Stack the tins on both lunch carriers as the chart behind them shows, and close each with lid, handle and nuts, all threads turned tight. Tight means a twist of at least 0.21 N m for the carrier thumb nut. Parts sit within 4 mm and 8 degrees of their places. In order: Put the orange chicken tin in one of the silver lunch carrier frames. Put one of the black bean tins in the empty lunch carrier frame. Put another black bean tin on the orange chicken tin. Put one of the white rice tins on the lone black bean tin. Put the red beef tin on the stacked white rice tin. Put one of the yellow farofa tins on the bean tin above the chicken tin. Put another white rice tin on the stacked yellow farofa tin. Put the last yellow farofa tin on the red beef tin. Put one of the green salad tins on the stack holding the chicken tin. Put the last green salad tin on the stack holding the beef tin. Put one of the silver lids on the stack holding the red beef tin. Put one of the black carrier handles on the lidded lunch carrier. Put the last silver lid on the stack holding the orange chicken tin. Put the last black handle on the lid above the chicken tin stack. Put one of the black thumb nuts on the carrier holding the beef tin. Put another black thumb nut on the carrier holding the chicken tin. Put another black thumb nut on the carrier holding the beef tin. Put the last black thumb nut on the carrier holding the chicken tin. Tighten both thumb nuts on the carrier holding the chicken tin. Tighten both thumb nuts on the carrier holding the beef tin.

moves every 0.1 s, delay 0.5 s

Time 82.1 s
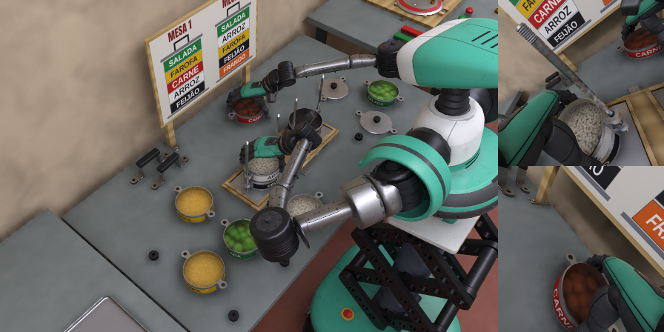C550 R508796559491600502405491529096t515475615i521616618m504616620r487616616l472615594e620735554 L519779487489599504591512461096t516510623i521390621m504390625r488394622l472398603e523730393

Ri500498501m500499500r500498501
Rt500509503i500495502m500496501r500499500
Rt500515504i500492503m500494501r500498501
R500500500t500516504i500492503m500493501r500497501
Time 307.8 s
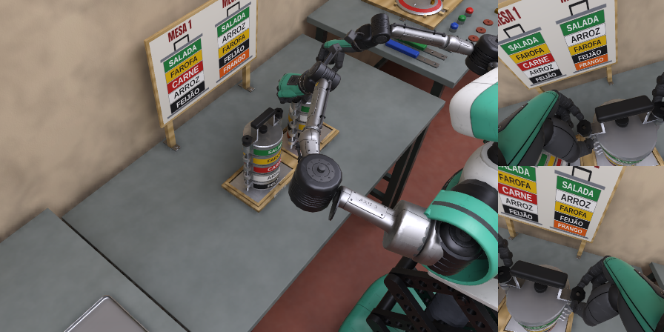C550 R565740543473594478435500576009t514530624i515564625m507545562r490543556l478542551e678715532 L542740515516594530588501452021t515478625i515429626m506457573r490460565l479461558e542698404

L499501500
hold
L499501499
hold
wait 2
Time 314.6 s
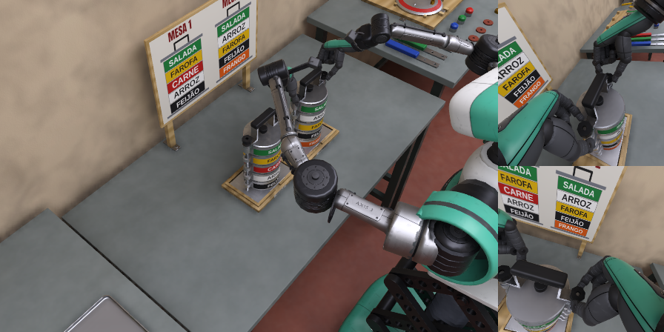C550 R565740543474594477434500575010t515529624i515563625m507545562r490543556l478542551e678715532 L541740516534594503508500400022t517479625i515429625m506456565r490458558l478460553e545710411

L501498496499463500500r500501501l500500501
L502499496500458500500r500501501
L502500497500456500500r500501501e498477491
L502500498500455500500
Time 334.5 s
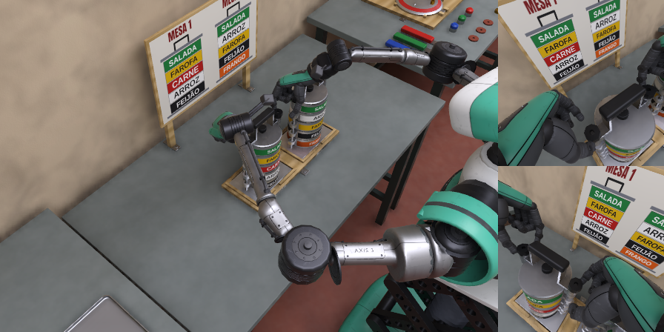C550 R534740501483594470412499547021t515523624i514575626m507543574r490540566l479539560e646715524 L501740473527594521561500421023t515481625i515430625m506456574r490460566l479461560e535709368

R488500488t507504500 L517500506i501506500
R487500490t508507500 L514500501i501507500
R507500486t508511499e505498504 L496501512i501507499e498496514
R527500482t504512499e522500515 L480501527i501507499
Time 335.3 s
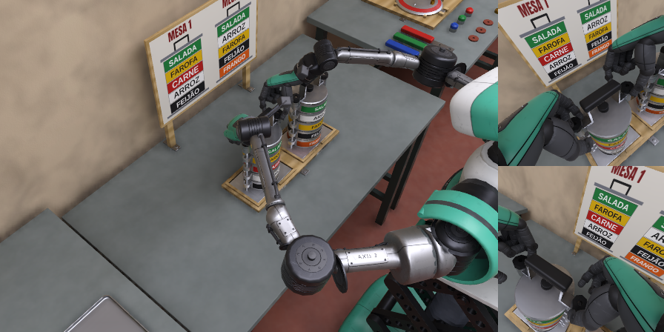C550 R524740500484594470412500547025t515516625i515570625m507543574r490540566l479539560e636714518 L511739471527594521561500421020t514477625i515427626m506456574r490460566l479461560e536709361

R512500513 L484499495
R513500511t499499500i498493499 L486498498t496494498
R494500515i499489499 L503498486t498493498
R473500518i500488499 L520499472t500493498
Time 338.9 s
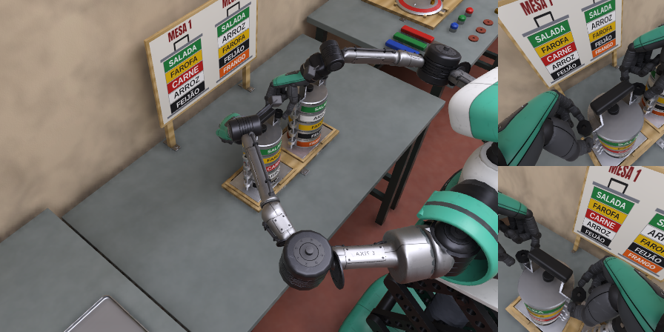C550 R529740500483594470412500547018t516524625i515570625m507543574r490540566l479539560e641715522 L506740472527594521561500421018t515477625i515431625m506456574r490460566l479461560e536709364

R500500501500489500500 L501500500500484500500
R499500502500479500500e498501498 L502501500500468500500
R499500503500473500500 L503500500500458500500
R499498501500474501500 L503500500500456500500
R499500500500483501500 L503500499499456500500
L503500500499460500500
R500500500500499500500 L502499500500474500500e499492518
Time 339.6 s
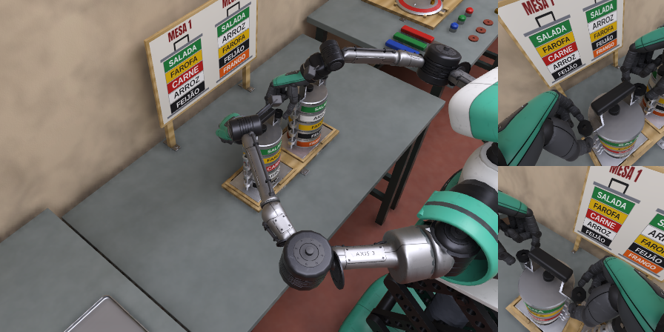C550 R529740500485594469410500543018t516524625i515570625m507543574r490540566l479539560e640715522 L505740472526594522566500425018t515477625i515431625m506456574r490460566l479461560e536708364

L501500500500489500500
hold
hold
hold
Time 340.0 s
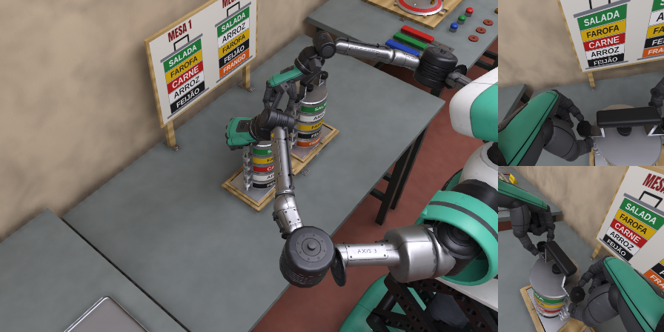C550 R529740501495594466401500512018t516524625i515570625m507543574r490540566l479539560e638716519 L506740472509594533597500475018t515477625i515431625m506456574r490460566l479461560e536705365

hold
hold
R501500501 L501501501
hold
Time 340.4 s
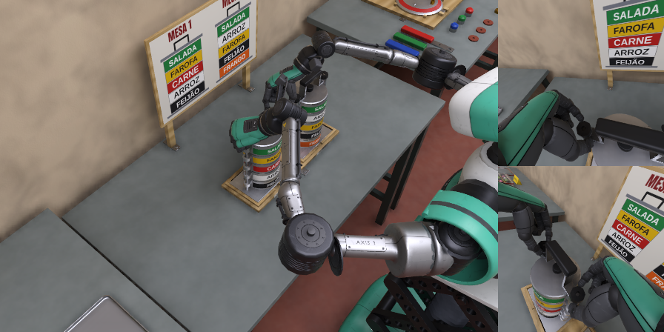C550 R529740501496594466401500511018t516524625i515570625m507543574r490540566l479539560e637716519 L506739472501594535600500498018t515477625i515431625m506456574r490460566l479461560e536703370

L501500500
hold
hold
hold
Rt500506500i500496500 L500500499t500494500i500504501
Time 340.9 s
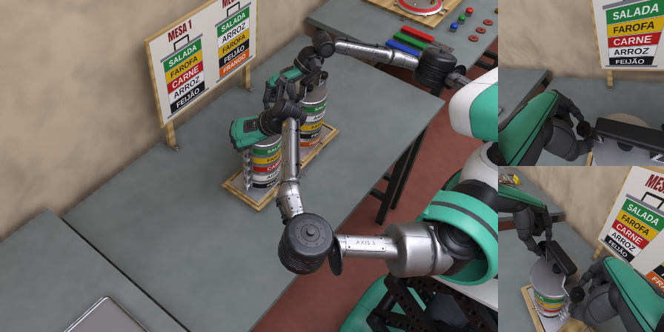C550 R529740501496594466401500511018t516524625i515570625m507543574r490540566l479539560e637716519 L506740472501594534600500497018t515477625i515431625m506456574r490460566l479461560e536703370

L499500499
R500499499t500506500i500496500 Lt500494500i500505500
Rt499500500i500495500 Lt500500499i501507500
hold
Rt501509497i501493498r500500499l500500499 Lt501483495i502516495m500500498r500499499l500500499
Rt503526491i504480492m500500498r500500497l500500498 Lt503466488i505529487m500500497r500500497l500500497
Rt505540482i506468484m500500497l501500497 Lt506456479i508537478m500500497l501500497
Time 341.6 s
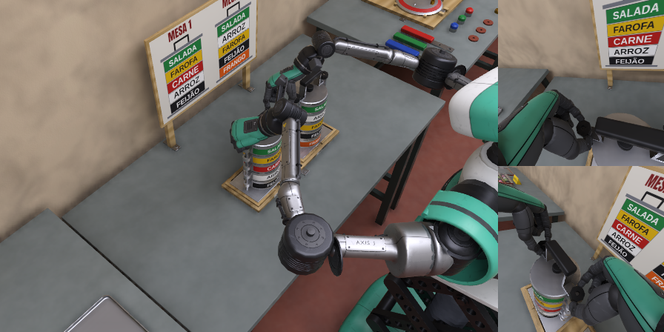C550 R529741501496594466401500511014t516527625i515568625m507543574r490540566l479539560e638717519 L506740472501594534600500497014t515473625i515433626m506456574r490460566l479461560e536703370

Rt505542479i506464481m500500497r500500497 Lt506457480i508537479m500500497r500500497
R500499499500501500500t505541480m500500497r500500497l501501497 L500499500500501500500i508538478m500500497r500500497l501499497
R500499500500507500500m500500497r500500497 L500499500500506500500m500500497r500500497
R500499500500513500500m500500497r500500497l500500498 L500499500500512500500t506457479m500500497r500500497l500500498
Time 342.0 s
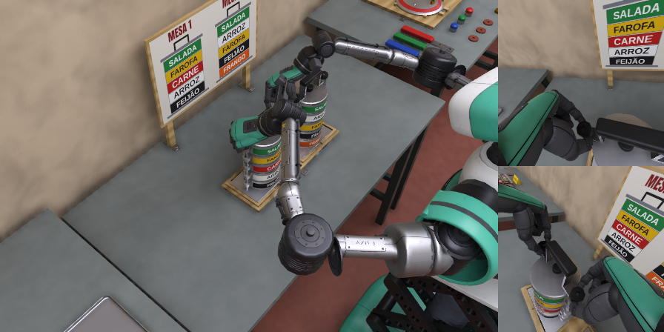C550 R529740501496594466401500511012t515527625i515564625m507543574r490540566l479539560e637716519 L506740472501594534600500497012t515474624i515438626m506456574r490460566l479461559e536703370

R501499500500516500500m500500497r500500497l500500498 L499499500500516500500m500500497r500500497l500500498
R501499500500517500500 L499499500500517500500
R501500500500518500500t509540480m500500497r500501497l500501498 L499499500501517500500t505458479m500500497r500499498l500499498
R501500500500517500500e503492503 L499499500501516500500
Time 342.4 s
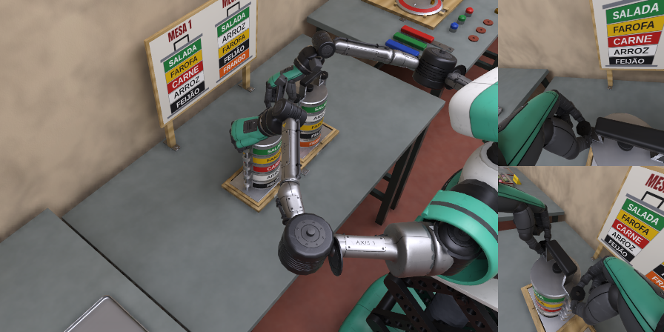C550 R529741501496594466401500512009t515530624i516564625m507544570r490540562l479540556e638717519 L506740472501594534600500497010t515472624i515438625m507456570r490460562l479461556e536703370

R500499501500511500500 L499499500501510500500
Rt511540480i506464481m500501498r499501499l500501499 L499499500500504500500t506459480i508539478m500499498r499499499l500499499
R500500501501501500500
L500499500
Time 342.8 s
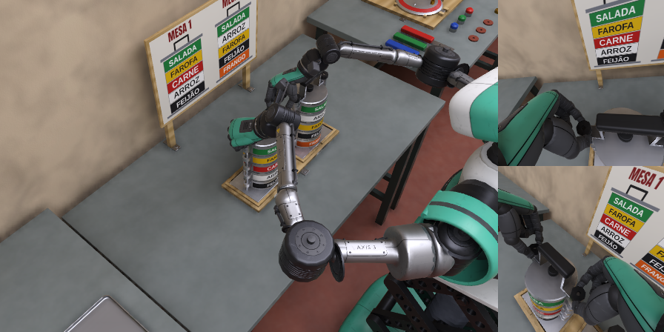C550 R529740501489594467405500531008t512530624i517564625m507544567r491540559l479540554e640716521 L506740472508594533597500478010t515471624i515437626m507456566r491460558l479460553e536704366

Rr500502499l500500499 Lr500498499
hold
hold
hold
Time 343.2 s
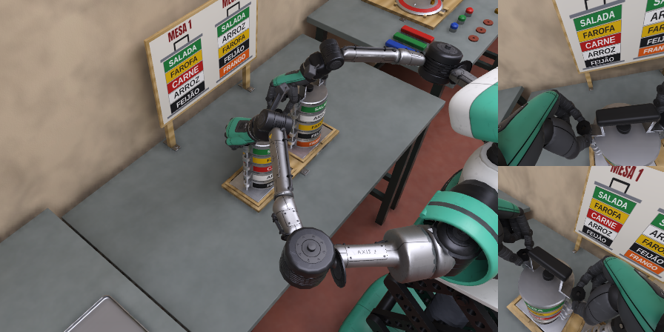C550 R529740501484594469411500545009t513530624i516564625m507544564r490541557l479541552e641714522 L506740472513594532593500463010t515471624i515437626m507455564r490459557l479459552e536706364

hold
hold
R500499500500507500500 L499498500500506500500
R500499500500513500500 L499498500500513500500
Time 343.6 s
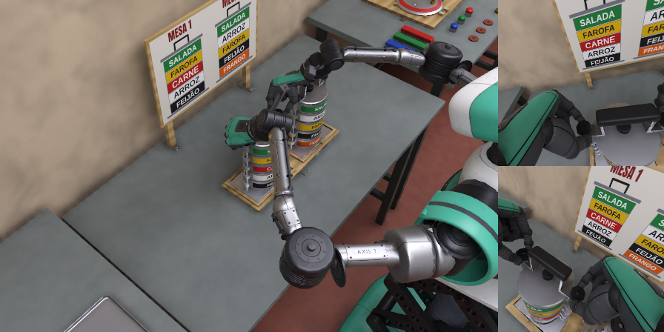C550 R529741501484594470411500545009t515530624i516564625m507545563r490543556l478542551e641714522 L506740472513594532593500463010t515471624i515437626m507455563r490457556l478459551e536706364

R500499499500517500500 L499498500501517500500
R501500499500518500500 L499498500501517500500
R501500499500518500500 L499498500500517500500
R501500500500517500500 L499498500500516500500e500499501
R500500500500517500500 L499498501500516500500
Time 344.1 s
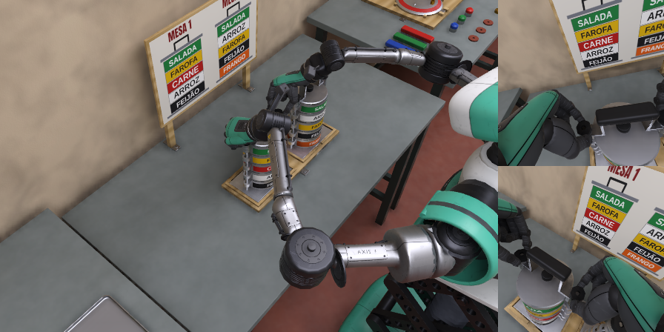C550 R529741501483594471413500550009t515530624i516564625m507545563r490543556l478542551e641714522 L506740472514594531591500459010t516471624i515437626m507455563r490457556l478459551e536706364

R500500499500518499500 L500498501501517500500
R501500499500518499500 L500498501501517500500
R501500499500518500500 L500498500500517500500
R501500500500517500500 L500498501500517500500
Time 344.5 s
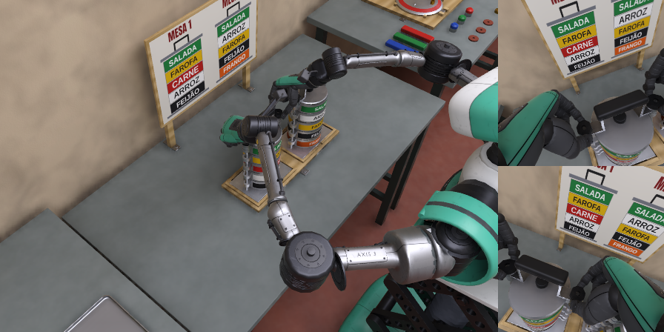C550 R529741501476594475428499569009t515530624i515563625m507545563r490543556l478542551e640712521 L505740472521594526579500439010t516471624i515437626m507455563r490457556l478459551e536707363

R500500500500517500500 L500498501500517500500
R500500500500518499500e488493490 L500498501500517500500t503459480
R500500499500518499500 L500498500500516500500
R501501500500518499500 L500498501500516500500
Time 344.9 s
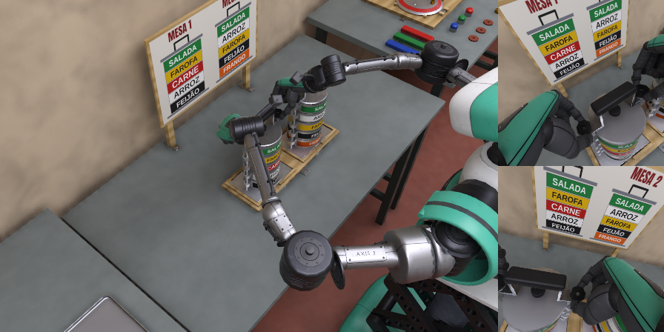C550 R529740501471594481446500584009t515530624i515563625m507545563r490543556l478542551e637711519 L505740472527594522563500422010t517471624i515437626m507455563r490457556l478459551e536708364

R501501500500518500500 L500498501500517500500
R500501500500518500500 L500498501500517500500
R500501500500517499500 L500497501500517500500
R500501500501511499500 L500497501500516500500e501496519
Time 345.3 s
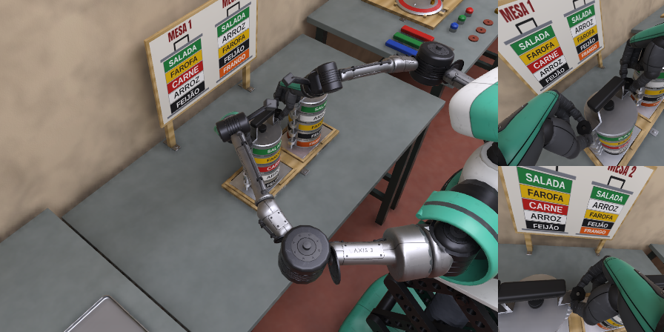C550 R529740501467594488467500594009t514530624i516563625m507545563r490543556l478542551e633710516 L505740473531594514543500410010t516471624i515437626m507455563r490457556l478459551e535710368

L500497501500515500500
L500497500500510500500
hold
R501501501t511540480i507465482 L500498499500501500500
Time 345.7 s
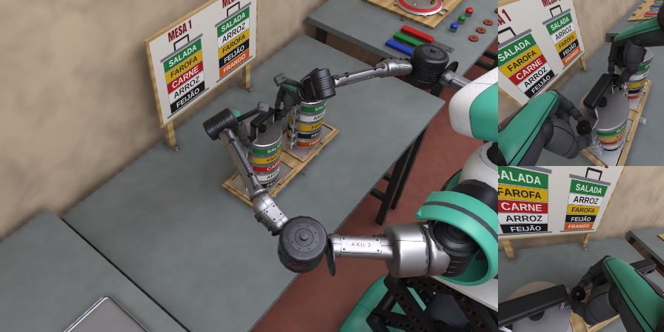C550 R529740500465594496490500599009t514530624i516563625m507545563r490543556l478542551e628709511 L506740473533594507521500402010t516471624i515437626m507455563r490457556l478459551e535711375

R501501501500501500500
hold
L500497500
R500500500500500500500 L500499500
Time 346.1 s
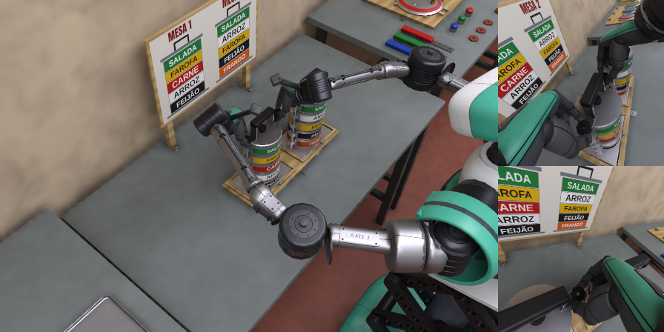C550 R529740500466594499496500600009t513530624i516563625m507545563r490543556l478542551e625708509 L506740473534594501504500400010t515471624i515437626m507455563r490457556l478459551e535710382

hold
hold
hold
R500500500500500500500 L500500500
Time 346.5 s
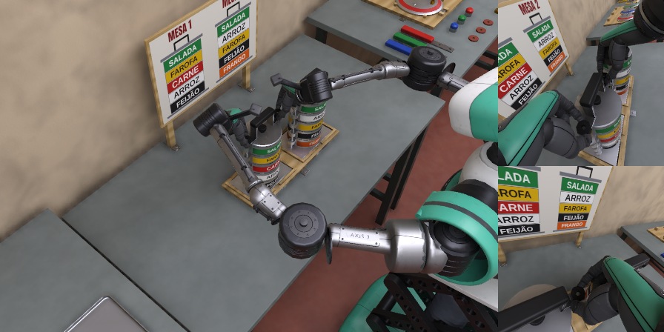C550 R529740500465594499496500600009t515530624i515563625m507545563r490543556l478542551e625708509 L506740473534594501504500400010t515470624i515437626m507455563r490457556l478459551e535710382

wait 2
L500499500
Rt507530488i505474489 Lt503470488i506530486
R500500501t502509498i501492498 L500498500t500491498i501509498
R500500502500501499500t500499500i500501500 L500497500t500501500i500499500
Rt500499500i500501500 Lt500501500i500499500
Rt501500499i500502500 Lt500501500i500499500
R500501500t501500499i500503500 Lt500501500i500499500
Rt501494499i500506500m500500502r500499502l500499501 Lt500505499i500495499m500500502r500501502l500501501
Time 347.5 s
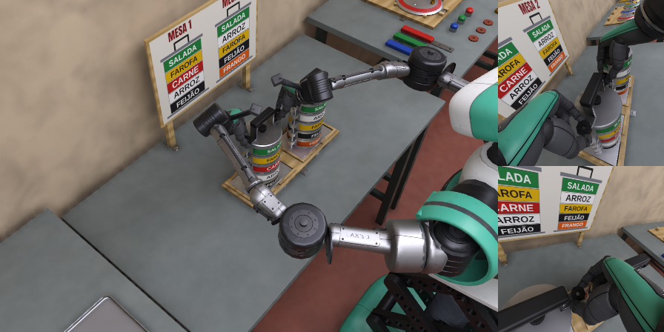C550 R529740500465594499496500600010t515529624i515564625m507545563r490543556l478542551e625708509 L506740473534594501504500400010t515471624i515437626m507455563r490457556l478459551e535711382

Rt501495500m500499506r500498504l500499504 Lt500506499i500493499m500502504r500502504l500501503
Rm500498507r500496505l500499503 Lt500504500i500496500m500502507r500503505
Rt500500501m500499507r500498506l501499505 Lt500501500m500501508r500501506l501501505
Rm499500505r500500504 Lm499500506
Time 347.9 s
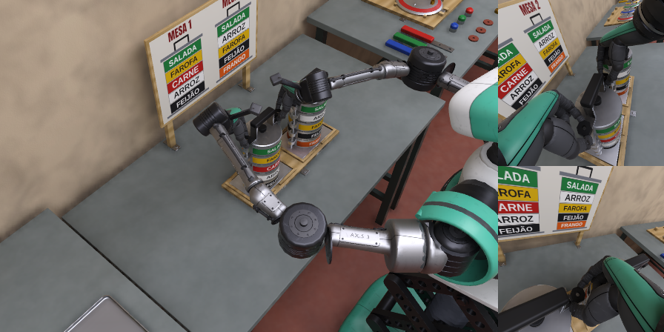C550 R529740501466594499496500600014t514526624i515566625m507545563r490543556l478542551e625708509 L506740473534594501504500400014t515473625i515434626m507455563r490457556l478459551e535710382

Rr500501503l500500503 Lt500499500m499500502r500499503l500500503
R500499500500496500500t500501500m500501502r500500502l500500502 L500500499500496500500m500500502r500500502l500500502
R500499501500481500500r500500502 L500500498500482500500r500500502l500500502
R500499502500465500500m500500501 L500500497500466500500
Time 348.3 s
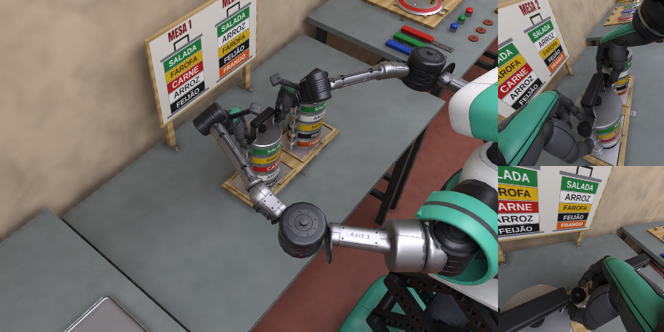C550 R529741501466594499497500600021t515521624i515571625m507543569r490540560l478540554e625708509 L505740473534594501504500400021t515479624i515428626m507457568r490460561l478460554e535710382

R501499503500455501500r500500501l501500501e534507530 L502499497500456500500
R500499503499452501500 L503498497500452500500
R499499503499451501500l500499501 L503499497500451500500
R498499502500450501500l500499501 L503500498500451500500
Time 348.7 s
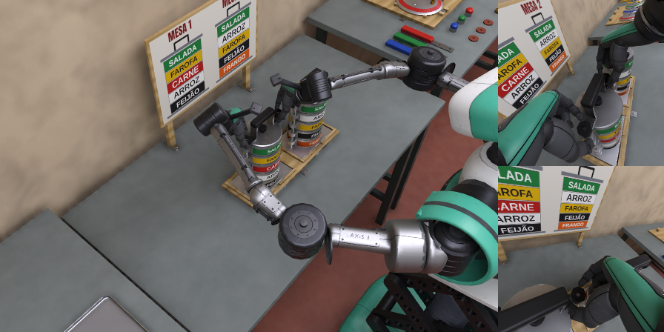C550 R529741501466594498493500600021t515522625i515572625m506543573r490540565l478540558e625708509 L505740473534594502508500400020t515478624i515428626m506457573r490459565l478460558e535710382

R497499502500450501500 L503500499500451500500e501485501
R496499502499451501500 L503500499500451500500
R496498501499453501500 L503499500499453500500
R497499500499457501500 L502501500499457500500
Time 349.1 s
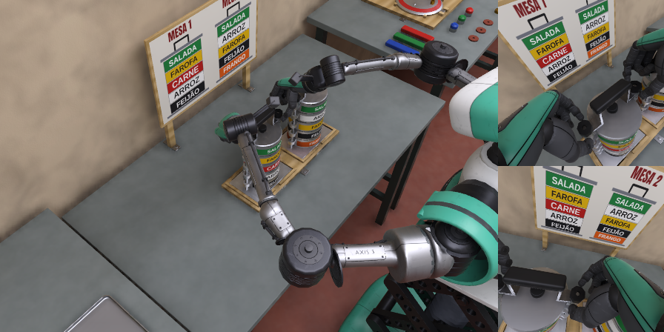C550 R529741501474594479437500578020t515522625i515572625m506543574r490540566l479540559e637711519 L505740472527594521563500422020t515478624i515428626m507457574r490459566l478460559e536709366

R498499499499472502500 L501499500499472500500
R500500499500488501500
R501500499 L500499499499497500500
hold
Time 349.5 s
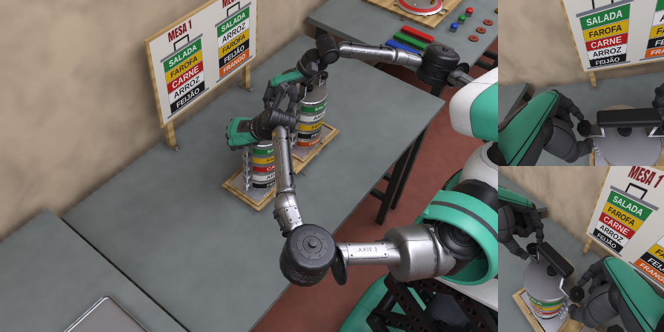C550 R529741501494594467402501521020t515522625i515571625m506543574r490540566l479539560e639715521 L506739472508594534597500478020t515478624i515428626m507457574r490459566l478460559e536704364

hold
Rt500506500i500497501 Lt500496500i500507499
L499501500
R500499500t500505500i500496500 Lt500496500i500506500
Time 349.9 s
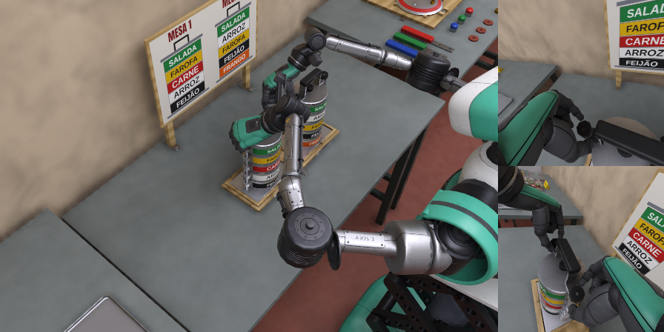C550 R529741501504594466401500489020t515522625i515571625m506543574r490540566l479539560e632716515 L506740472497594534600500510020t515478624i515428626m507457574r490459566l478460559e536702373

Rt500505500i500494500 L500500500t500496500i500504500
Rt500500499i500494500 Lt500501500i500504500
Rt500499500i500494500 Lt500499500i500502500
Rt501509498i501492498l500500499 Lt502484496i503516495m500500499r500500499l501500499
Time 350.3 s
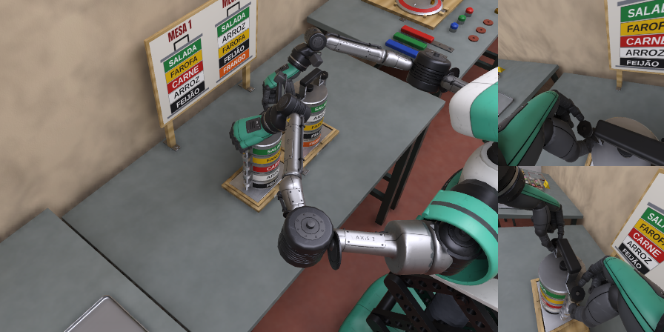C550 R529741501504594466401500489017t515525625i515570626m506543574r490540566l479539560e632716515 L506740472496594534599500511017t515476624i515432625m507457574r490459566l478460559e536702373

Rt502526491i503478491m500500497r500500498l500501498 Lt503468488i505529487m500500497r500500497l501500498
Rt504540483i506466483r500500497l501500497 Lt505459481i508537479l501500497
R500499500500501500500t505542480i508463480m500500497r500500497l501501497 L500499500500501500500m500500497r500500497
R500499499500506500500m500500497r500500497 L500499500501507500500i506537479m500500497r500500497l500500498
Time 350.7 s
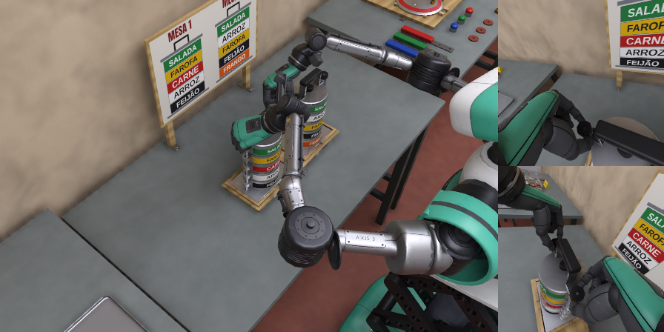C550 R529741501504594466401500489013t515527625i515566626m506543574r490540566l479539560e632716515 L506740472496594534599500511014t515475624i515436626m507457574r490459566l478460559e536702373

R501499499500512500500m500500497r500500497l501500498 L499499500501513500500m500500497r500500497l500500498
R501499500500516500500m500500497r500500497l500500498e515499511 L499499500500516500500m500500497r500500497l500500498
R501499500500518500500i508463480m500500497r500500497l500500498 L499499500500517500500e501499486
R501500501500518500500 L499499500500517500500m500500497r500499497l500499498
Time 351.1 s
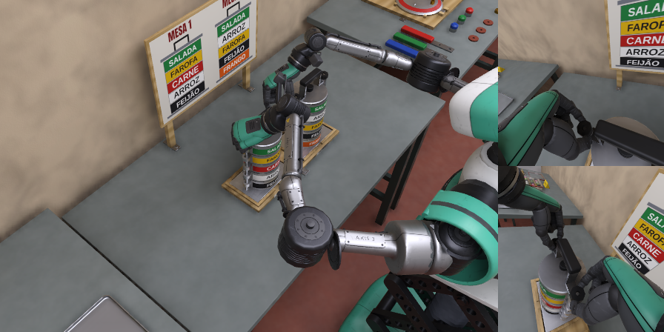C550 R529741501504594466401500489009t515529624i515563625m506543572r490540564l479539557e632716515 L506740472496594533599500510010t515472624i516438625m507457571r490459563l479460557e536702373

R501500501500516500500t509540480m500500497r500501497l500501498 L499499500501516500500
R500500501500511501500 L500499500501511500500
R500500501t512540480m500500497l500501498 Lm500499498r499499498l500499499
hold
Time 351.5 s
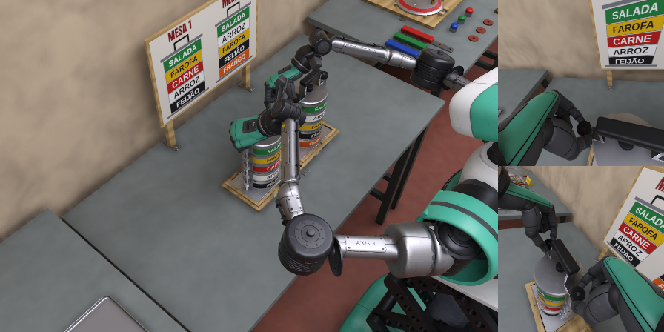C550 R529741501498594466400500505009t512530624i515563625m506544568r490540560l479540554e635716518 L506740472502594534600500493010t515472624i515438625m507457567r490459560l479460554e536703370

R500500502500500500500t513540480m500501498r499501499l500501499
hold
hold
R500500501500507500500 L500499500500506500500
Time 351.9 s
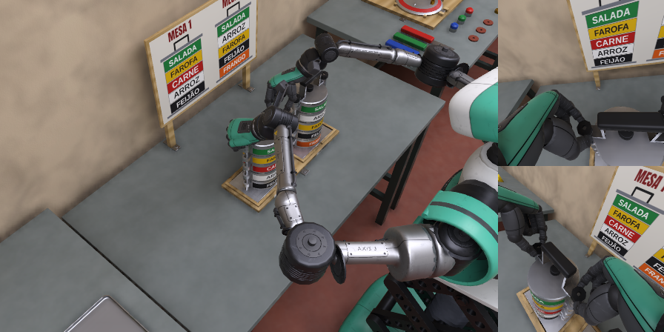C550 R529740500492594467403500524008t509530624i516563625m506544565r490541557l479541552e639715521 L505740472508594533597500475010t516472624i515438625m507457565r490459557l479459552e536704365

R500500501500513500500 L500499501500513500500
R501500501500517500500 L499499500500517499500
R501500501501518500500t513540480r500501500 L499498500500517499500
R501500501501518500500e503491502 L499498501500517500500
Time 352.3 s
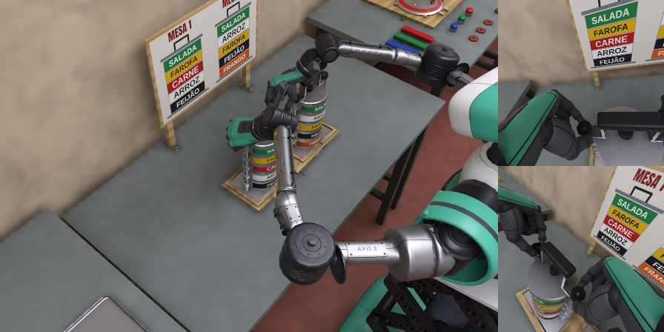C550 R529741501492594467403500524009t511530624i516564625m506545562r490542556l478542551e639715521 L505740472508594533597500475010t516472624i515438625m507456563r490458556l478458551e536704365

R501500501500517500500 L500498501500517500500
R501500500500517500500 L500498500500517500500
R500500500500518500500 L500498501500517500500
R500500500500518500500 L500498501501517500500
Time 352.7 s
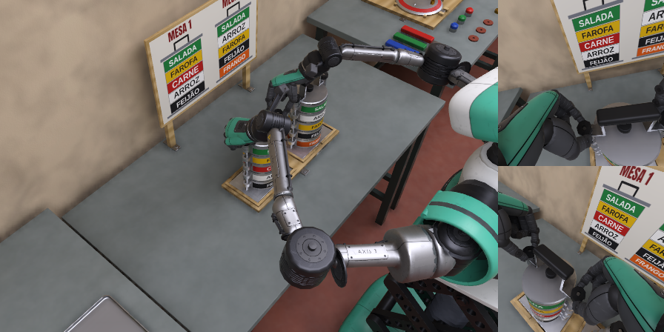C550 R529741501486594468408500540009t511530624i516564625m506545562r490542556l478542551e640715522 L505740472514594531591500459010t516472624i515438625m507456563r490458556l478458551e536705364

R500500500500518500500 L500498501501517500500
R500500500501518500500 L500498501500517500500
R500500500501518500500 L500498501500517500500e499500507
R501500500500517499500t514541479 L500498501500517500500
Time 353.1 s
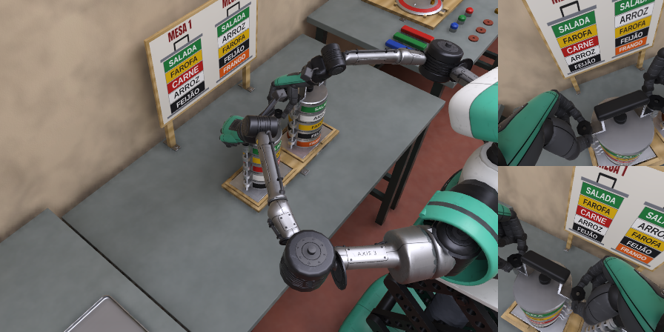C550 R529741501479594472420500560009t513530624i516563625m506545562r490543556l478542551e641712522 L505740472521594527579500439010t516472624i515438625m507456563r490458556l478458551e536706363

R501500500500517499500 L500498500500516500500
R500501500501518500500 L500498500500516500500
R500500500501518500500 L500498500500516500500
R500500500500514500500 L500498500500513500500
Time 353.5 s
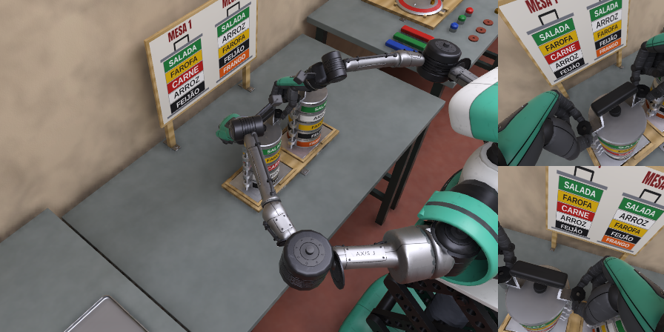C550 R529740501473594478436500577009t512530624i516563625m506545562r490543556l478542551e639711521 L505740473526594521563500422010t516472624i515438625m507456563r490458556l478458551e536708364

R500501501500510499500 L500498500500509499500
R500501501500507499500 L501498500500506500500
R500501501501507499500 L501498500500506500500
R500501501501507500500t516541479 L500498500500506500500
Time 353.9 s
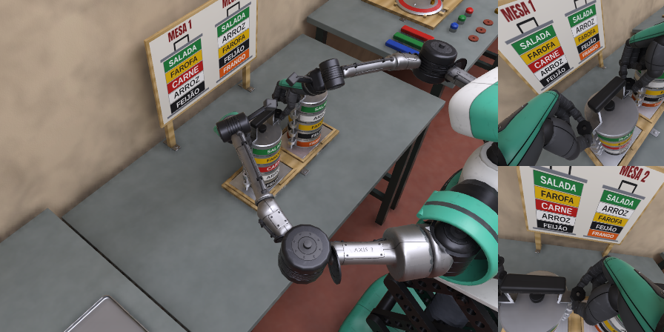C550 R529740500469594485456500590009t512530624i516563625m506545562r490543556l478542551e635710518 L505740473531594515544500410010t516472624i515438625m507456563r490458556l478458551e535709368

R500501501500507500500 L500498500500506500500
R500501501500507500500e496496496 L501498500500505500500
R500501501500506499500 L501498500500505500500
R500501501501506499500t518541479 L500498500500506500500
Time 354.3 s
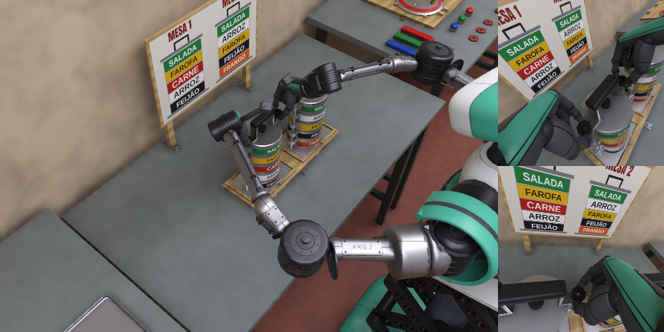C550 R529740500467594488467500594009t511530624i516563625m506545562r490543556l478542551e632709516 L505740473532594511532500405010t516471624i515438625m507456563r490458556l478458551e535710371

R500501501501507500500 L500498500499506500500t502461481i508538479m500499499r500499499l500500499
R500500500500499500500 L501499500500498500500
hold
hold
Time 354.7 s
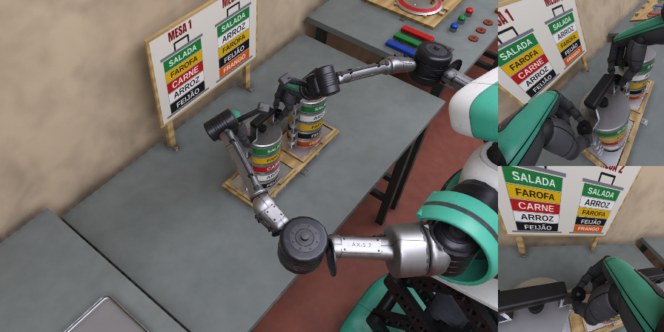C550 R529740500466594491474500597009t511530624i516563625m506545562r490543556l478542551e631709514 L505740473533594509525500403010t516471624i515438625m507456563r490458556l478458551e535710374

hold
hold
R500499500500503500500t517541478i507464481 L500499500500506500500
R500500500500506500500 L500499501500512500500
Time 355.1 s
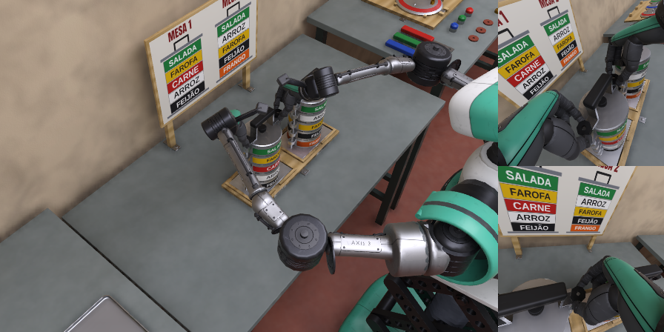C550 R529740500466594491476500597009t512530624i516564625m506545562r490543556l478542551e630708513 L505740473533594509523501403010t515471624i515438625m507455562r490457555l478458551e535711375

R500500500500509500500 L500499501500515500500
R500500500500509500500 L500499501500514500500
R500499500500507500500 L500499501500509500500
R500500500500505499500 L500499500500504500500
R499500500500504499500
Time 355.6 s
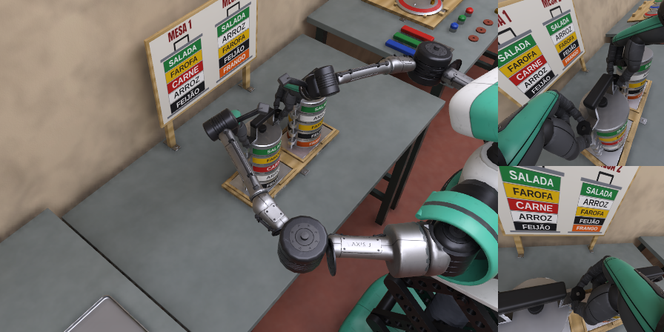C550 R529740500466594491476500597009t513530624i516564625m506545562r490543556l478542551e630708514 L505740473533594508522501402010t515471624i515437625m507455562r490457555l478458551e535711375

R500500500500504499500
R500500500500504500500
R500500500500504500500
R500500500500504500500
